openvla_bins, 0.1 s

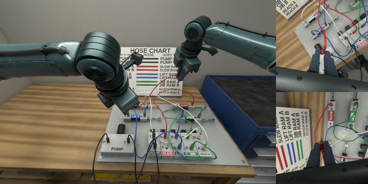R 188 -67 533, 2 60 80, 23 78 -59, 11. L -39 41 377, 11 46 88, 62 66 -42, 11. Base. Head 0 34. Camera 1343, 0 -83 -56

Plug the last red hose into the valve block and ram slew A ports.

128 128 128 128 128 128 0 128 128 128 128 128 128 0 128 126 127 128 128
